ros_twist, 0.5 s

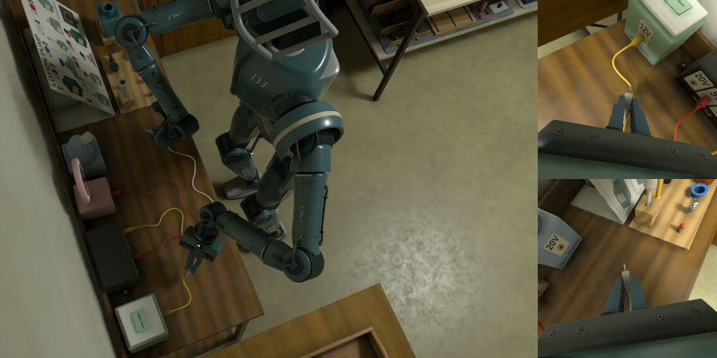R 364 -117 63, 36 -45 -82, -78 -63 0, 11. L 403 329 62, 45 37 -81, 66 -75 3, 11. Base. Camera 517 733 1811, -23 -31 -92, -92 38 10

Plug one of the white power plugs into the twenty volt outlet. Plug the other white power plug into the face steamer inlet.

right_twist: {linear: {x: 0.072, y: 0.001, z: -0.002}, angular: {x: -0.01, y: 0.01, z: 0.68}}
right_gripper: {position: 0.000}
left_twist: {linear: {x: 0.073, y: -0.051, z: -0.006}, angular: {x: 0.02, y: 0.00, z: -0.70}}
left_gripper: {position: 0.000}
cmd_vel: {linear: {x: 0.000, y: 0.000}, angular: {z: 0.000}}
